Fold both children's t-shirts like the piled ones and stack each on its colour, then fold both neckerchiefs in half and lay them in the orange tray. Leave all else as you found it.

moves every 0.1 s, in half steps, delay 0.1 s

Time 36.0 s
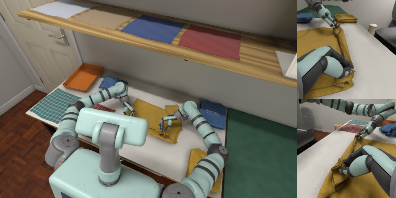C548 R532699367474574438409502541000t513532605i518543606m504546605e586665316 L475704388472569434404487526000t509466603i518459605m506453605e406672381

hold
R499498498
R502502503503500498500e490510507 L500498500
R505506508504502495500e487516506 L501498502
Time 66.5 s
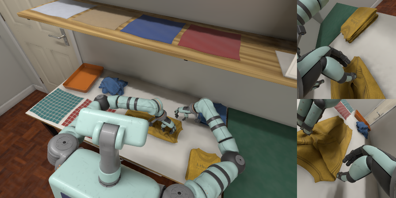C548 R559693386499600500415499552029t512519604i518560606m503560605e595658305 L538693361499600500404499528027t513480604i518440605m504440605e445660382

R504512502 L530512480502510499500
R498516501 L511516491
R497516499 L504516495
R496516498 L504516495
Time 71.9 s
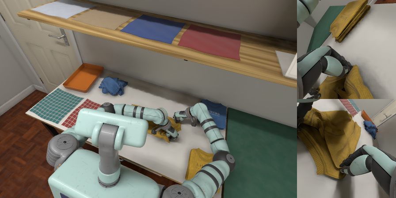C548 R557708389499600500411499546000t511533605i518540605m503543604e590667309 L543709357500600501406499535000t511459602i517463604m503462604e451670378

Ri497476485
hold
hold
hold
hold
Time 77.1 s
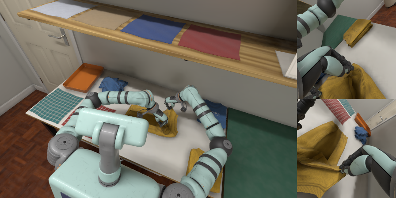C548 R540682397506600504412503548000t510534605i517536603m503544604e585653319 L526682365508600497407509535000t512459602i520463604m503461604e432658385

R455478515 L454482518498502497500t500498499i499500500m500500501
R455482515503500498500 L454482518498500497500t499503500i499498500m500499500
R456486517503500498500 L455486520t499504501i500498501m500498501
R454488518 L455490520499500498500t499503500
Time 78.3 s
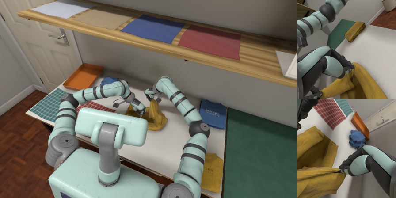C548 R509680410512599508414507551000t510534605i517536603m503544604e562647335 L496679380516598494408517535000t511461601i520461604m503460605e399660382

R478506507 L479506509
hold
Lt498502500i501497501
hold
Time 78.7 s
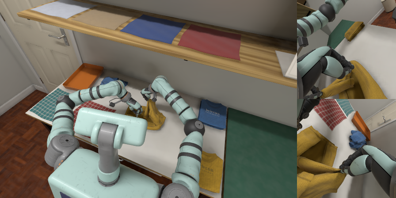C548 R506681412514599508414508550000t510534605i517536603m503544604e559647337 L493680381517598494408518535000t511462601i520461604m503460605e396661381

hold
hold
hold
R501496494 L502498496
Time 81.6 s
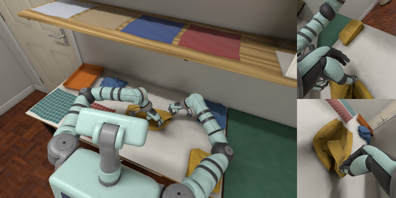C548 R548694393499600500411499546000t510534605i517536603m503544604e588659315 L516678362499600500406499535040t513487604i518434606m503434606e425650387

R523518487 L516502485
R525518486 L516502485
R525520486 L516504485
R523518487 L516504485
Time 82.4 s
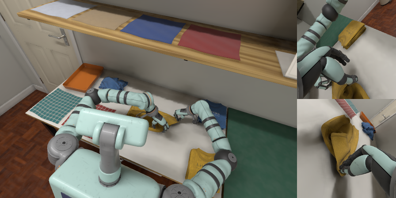C548 R558703389499600500411499546000t510534605i517536603m503544604e591664309 L523680357499600500406499535040t513487604i518434606m503434606e433651386

R506510494 L506502491
R504510495 L506500491
R502504496 L503498493
hold
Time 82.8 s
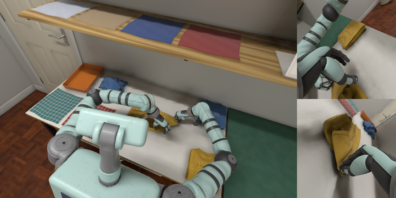C548 R559706388499600500411499546000t510534605i517536603m503544604e592666308 L525681356499600500406499535040t513487604i518434606m503434606e436652386

hold
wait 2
R497498499
R496498501 L497496499
hold
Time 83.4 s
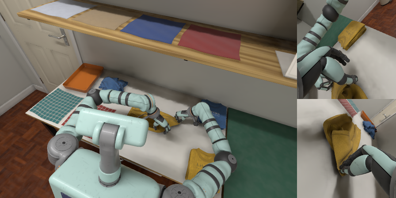C548 R559706388499600500411499546000t510534605i517536603m503544604e592666308 L525681356500600500406499535040t513487604i518434606m503434606e436652386

hold
hold
R492482498 L483494499500490500500
R486468500 L469490501500482500500
R482464502 L466488503500478500500
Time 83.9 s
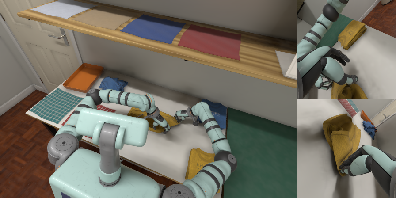C548 R558704388499600500411499546000t510534605i517536603m503544604e592664308 L523681356499600500405499530040t513487604i518434606m503434606e432650386

R482464502 L466488503500478500500
R482464502 L466490503500478500500
R484464501 L466490503500478500500e468494502
R484466501 L468490502500478500500
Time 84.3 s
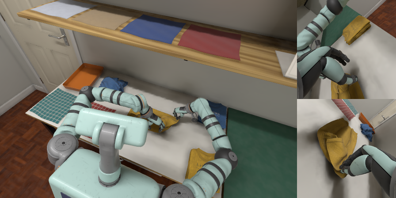C548 R555697389499600500411500546000t510534605i517536603m503544604e591662310 L516679357500600500401500516040t513487604i518434606m503434606e426647387

R482464502 L468488502500478500500
R481460503 L472490501500480500500
R479458501 L476492499500482500500
R479458501 L477492498500482500500
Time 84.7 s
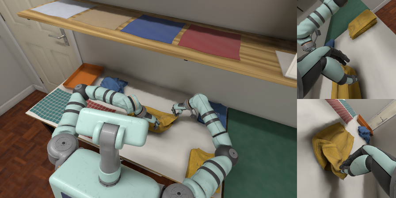C548 R552690390499600500411500546000t510534605i517536603m503544604e591658312 L510677358500600500400500499040t513487604i518434606m503434606e419644387

R478456503 L479492497500482500500
R478456503 L479492497501482502500
R478456503 L478492500501482502500
R479458501 L478492500500482500500
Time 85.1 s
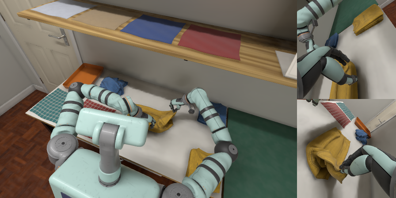C548 R546680391500600500411500546000t510534605i517536603m503544604e589652315 L504676358500600501401500483040t513487604i518434606m503434606e415639386

R478458500 L479494497500482500500
R477458501 L479494497500482500500
R478456503 L479492497500482500500
R478458503 L477492498500484500500
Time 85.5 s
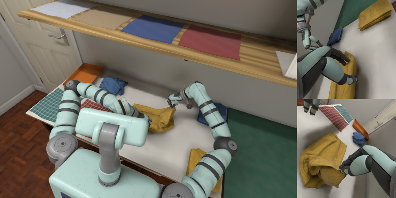C548 R542671392500600500411500546000t510534605i517536603m503544604e586646318 L500675358500600500405500469040t513487604i518434606m503434606e412636385

R479458501 L478492500500482500500
R479456501 L479492497500482500500
R479460501 L482492498501484502500
R487476499 L489494498501490502500
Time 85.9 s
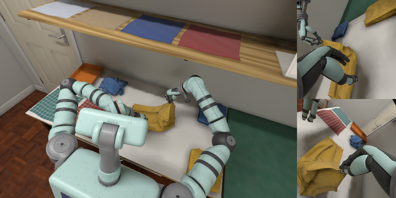C548 R538663393500600500411500546000t510534605i517536603m503544604e584642320 L496674358500600500409501458040t513487604i518434606m503434606e409633384

R496490498 L496496498
hold
hold
hold
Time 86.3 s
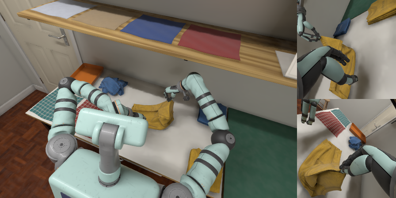C548 R536660393499600500411500546000t510534605i517536603m503544604e583641321 L494674358500600501411500454040t513487604i518434606m503434606e409631384

R499496498
hold
L499498496
hold
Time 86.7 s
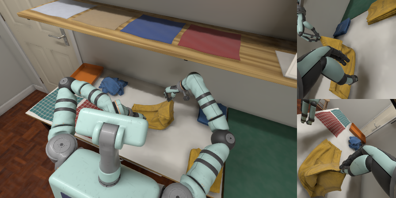C548 R536660393499600500411499546000t510534605i517536603m503544604e583641321 L494673358500600501411500454040t513487604i518434606m503434606e409631384

hold
hold
hold
hold
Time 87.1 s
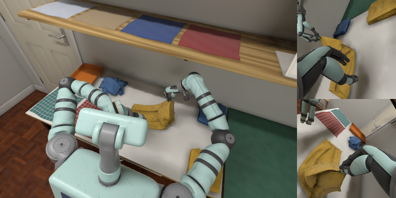C548 R536660393499600500411499546000t510534605i517536603m503544604e583641321 L494674357500600501411500454040t513487604i518434606m503434606e409631384

hold
hold
hold
hold
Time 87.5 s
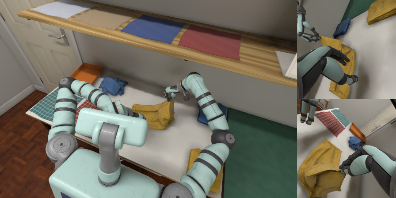C548 R536660393499600500411500546000t510534605i517536603m503544604e583641321 L494674357500600501411500454040t513487604i518434606m503434606e409631384

R503496479e511496488
R507496460
R510494453
R510494453
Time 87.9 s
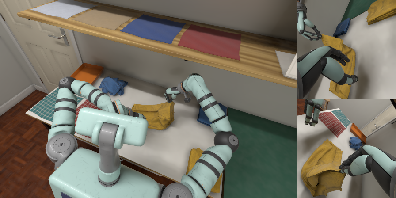C548 R537660389500600500411500546000t510534605i517536603m503544604e586640317 L494674358500600501411500454040t513487604i518434606m503434606e409631384

R508496454
R508496457
R508494457
R508496457
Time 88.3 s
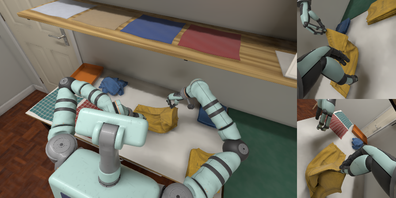C548 R539659379500600501411499546000t510534605i517536603m503544604e592640310 L494674357500600501411500454040t513487604i518434606m503434606e409631384

R506498458
R504500462
R501502466
R501500468
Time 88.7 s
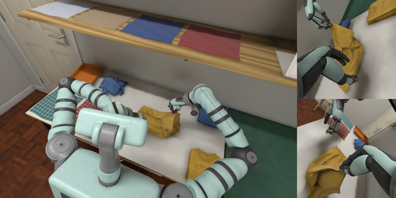C548 R541660370500600500411499546000t510534605i517536603m503544604e597640302 L494674357500600501411500454040t513487604i518434606m503434606e409631384

R503500467
R501502466
R501502466
R503500465
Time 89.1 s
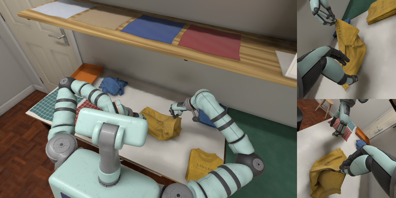C548 R541661363499600500411499546000t510534605i517536603m503544604e600640296 L494674357500600501411500454040t513487604i518434606m503434606e409631384

R501500466
R502504470
R506510487
R510516505
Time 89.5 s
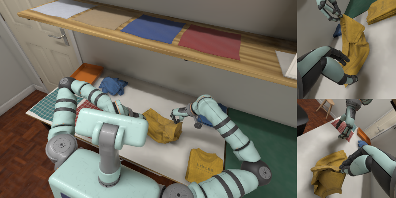C548 R542662356500600500411499546000t510534605i517536603m503544604e602640290 L494674357500600501411500454040t513487604i518434606m503434606e409631384

R510518512
R510518515
R512520514
R510520512
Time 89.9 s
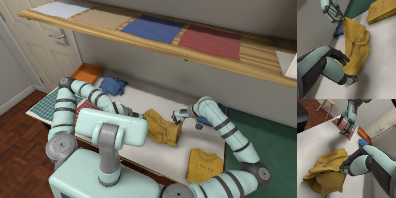C548 R545666359499600500411499546000t510534605i517536603m503544604e602643290 L494674357500600501411500454040t513487604i518434606m503434606e409631384

R510518515
R512516518
R513516523
R513516523
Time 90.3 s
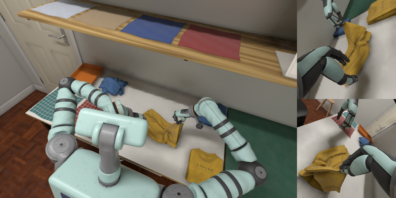C548 R548671362499600500411499546000t510534605i517536603m503544604e602646292 L494674357500600501411500454040t513487604i518434606m503434606e409631384

R511516521
R510516520
R511516521
R511516521
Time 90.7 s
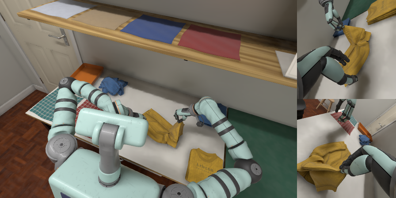C548 R551675368499600500411499546000t510534605i517536603m503544604e601649295 L494674357500600501411500454040t513487604i518434606m503434606e409631384

R511516521
R511516521
R510518520
R509520518
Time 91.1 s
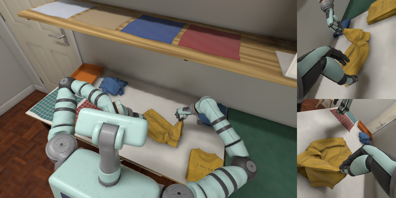C548 R554680373499600500411499546000t510534605i517536603m503544604e599652298 L494674357500600501411500454040t513487604i518434606m503434606e409631384

R509520518
R508520519
R506520517
R508520516
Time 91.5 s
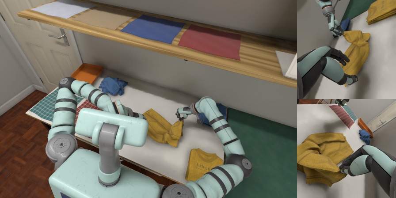C548 R556685378499600500411499546000t510534605i517536603m503544604e598655301 L494674357500600501411500454040t513487604i518434606m503434606e409631384

R509520518
R509520518
R506520517
R506520517
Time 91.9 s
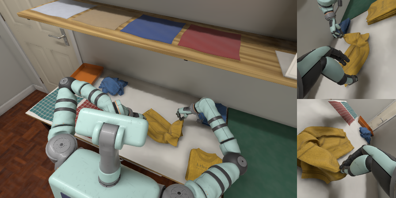C548 R559691382499600500411499546000t510534605i517536603m503544604e595658304 L494674357500600501411500454040t513487604i518434606m503434606e409631384

R507520514
R506522513
R505522511
R504522509
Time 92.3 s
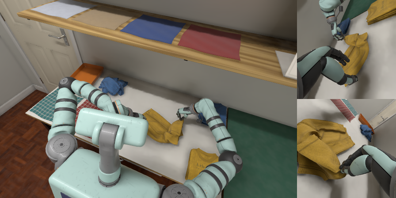C548 R560697386499600500411499546000t510534605i517536603m503544604e593661307 L494674357500600501411500454040t513487604i518434606m503434606e409631384

R502524511
R502524511
R504524509
R504522509
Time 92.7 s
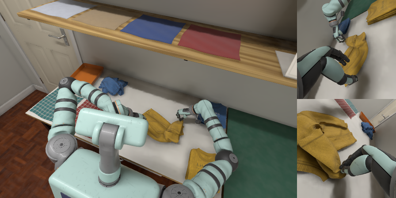C548 R561702389499600500411499546000t510534605i517536603m503544604e592664308 L494674357500600501411500454040t513487604i518434606m503434606e409631384

R503510505
R500500500
hold
hold
L506506520500496500500t500501500
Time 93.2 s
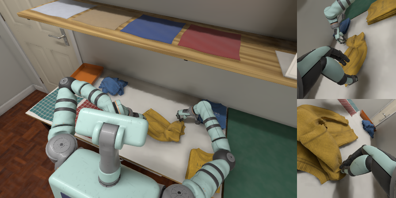C548 R562705390499600500411499546000t510534605i517536603m503544604e590666309 L494674357500600501411500454040t513487604i518434606m503434606e409631384

L513516542500492500500t500506500i500494499m500494499
L514520551500492500500t500512500i500488499m500489499
L514520551500492500500t500516500i500484500m500484500
L514520551500490500500t500517499i500487500m500483500
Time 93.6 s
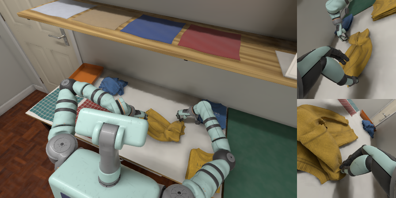C548 R562705390499600500411499546000t510534605i517536603m503544604e590666309 L497677365499600500413500450051t513492605i518428605m503428605e409635384

L515518548502490499500t500513499i500491500m500487500
L515518548502490499500i500493499
L514520551502492499500
L514520551502492499500
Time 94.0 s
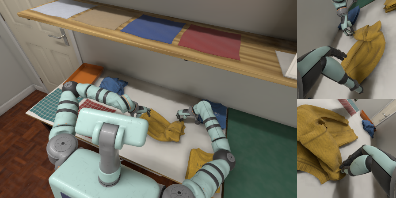C548 R562705390499600500411499546000t510534605i517536603m503544604e590665309 L501682378499600500418499443081t512510603i518412604m503411605e410641385

L513518546502490499500
L511520538500492500500
L511524531500496500500
L509524528502496499500
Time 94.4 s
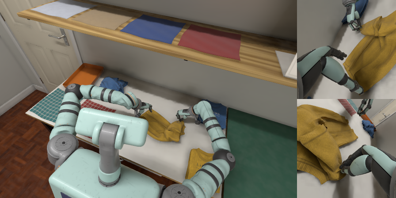C548 R562705390499600500411499546000t510534605i517536603m503544604e590665309 L504688388499600500421499439081t512511603i518412605m503410605e412645386

L509524528502494499500
L509524528
L509526528502496499500
L509524528502494499500
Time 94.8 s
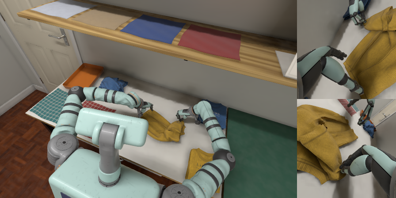C548 R562705390499600500411499546000t510534605i517536603m503544604e590665309 L506693394499600500423499436081t512511603i518412605m503410605e413649386

L509524525
L504522514500498500500
L499520503
L499518498
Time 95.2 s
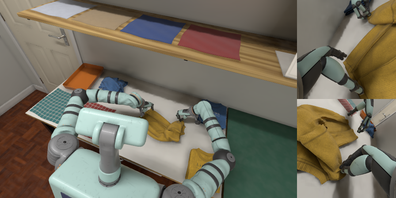C548 R562705390499600500411499546000t510534605i517536603m503544604e590665309 L508699400499600500425499434081t512511603i518412605m503410605e415653386

L499518498
L499518498
L499518498
L499514498
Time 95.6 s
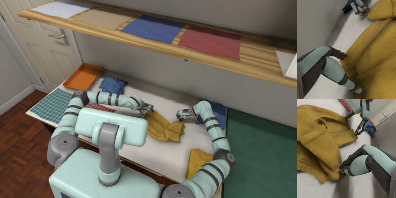C548 R562705390499600500411499546000t510534605i517536603m503544604e590665309 L508704400499600500425500434081t512511603i518412605m503410605e415656386

L498508497
L498506497
L499506498
L499504498
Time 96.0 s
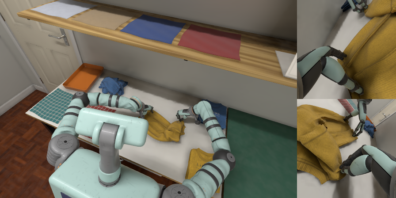C548 R562705390499600500411499546000t510534605i517536603m503544604e590665309 L508708400500600500425500434081t512511603i518412605m503410605e415658386

hold
Lm501501500
hold
R499496498 L497500499t501500500i500498499
R499490498 L488500500500494500500i500497499
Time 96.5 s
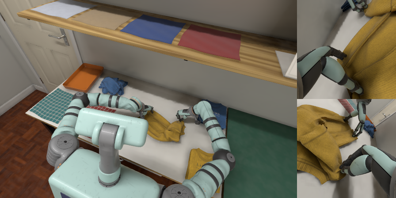C548 R562705390499600500411499546000t510534605i517536603m503544604e590666309 L508708400500600501425500434081t512511603i518412605m503410605e415658386

R499484498 L478500503500488500500
R499482498 L473500503498486501500
R499482498 L473500506498486501500
R499482498 L473500506500486500500t500499500i500501500m500502501
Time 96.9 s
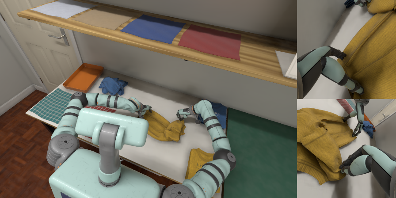C548 R562703390499600500411499546000t510534605i517536603m503544604e591664309 L504708401500600500430500429081t513511603i518410604m504409605e413658385

R501482497 L473498506500486500500
R501482497 L472498504498486501500t499500500m499502501
R499484498 L473500503498486501500t499500500m499502501
R498490497 L474500505499486503500
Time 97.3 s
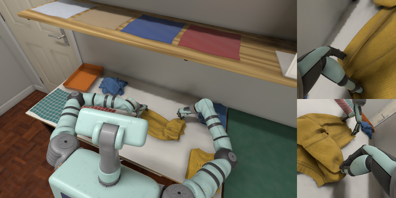C548 R562700390499600500411499546000t510534605i517536603m503544604e591663310 L499708402500600500437501422081t513510603i518411604m504410605e409657385

L475500502498486501500
L473500503500486500500t499500499
R498500497 L473500503500488500500
L475500502498488501500t500500499m499502500
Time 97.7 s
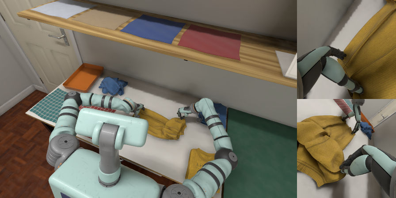C548 R562699390499600500411499546000t510534605i517536603m503544604e591662309 L494708403500600501446501416081t513510603i518411604m504410605e406657384

R498498497 L476500504498486501500t500499500
R498500497 L476500504498486501500t500500501
L475500502498486501500t500501501
L473500503498486501500
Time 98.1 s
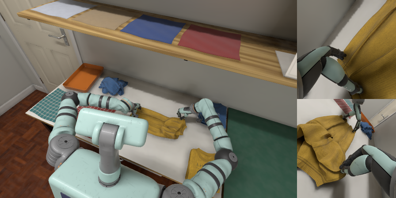C548 R562700389499600500411499546000t510534605i517536603m503544604e591663309 L489708404500600501454501411081t513510603i518411604m504410605e403656384

R498498497 L475500502498488501500
L484500501
R499498498 Lm499502501
L497500499500498500500
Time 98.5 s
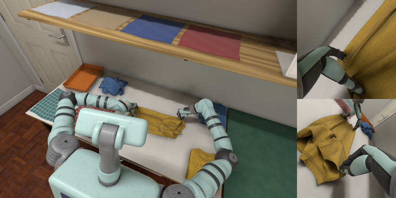C548 R562700389499600500411499546000t510534605i517536603m503544604e592663309 L484708405500600500461500408081t513511603i518411604m504410605e400655383

hold
hold
L499480496498504501500t500497501i500507501m499503500
L503462493498510501500t500492502i500513502m500508500
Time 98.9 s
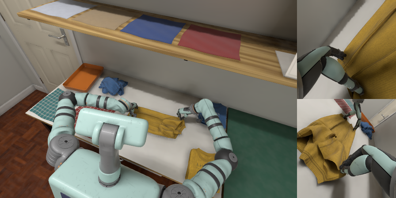C548 R562700389499600500411499546000t510534605i517536603m503544604e591663309 L484708405500600501461501408081t513511603i518411604m504411606e400655383

L505454492500512500500t500488501i500515501m500511500
L505452492500512500500t500488500i500513500m501511499
L505452492500512500500t500490500i500509500m500511500
L508454490500512500500t500490500m500510500
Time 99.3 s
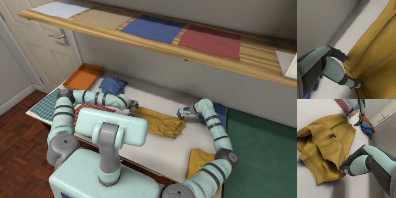C548 R562700389499600500411499546000t510534605i517536603m503544604e592663309 L485699403500600500453500411062t513499605i518427605m503422605e399650383

L521468481500522500500t501485499i500510499m500506499
L534482471500530500500t500499500i500501500m500501500
L539486465500534500500t499500500i500499500m500501500
L540488462500534500500t499502500i500496500
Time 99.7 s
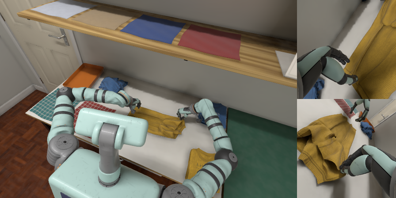C548 R562700389499600500411499546000t510534605i517536603m503544604e592663309 L490692400500600501440500420041t513487604i518436605m503431605e401648383

L540488462500534500500m500502500
L539488465500534500500
L539488465500534500500
L541488464499534498500
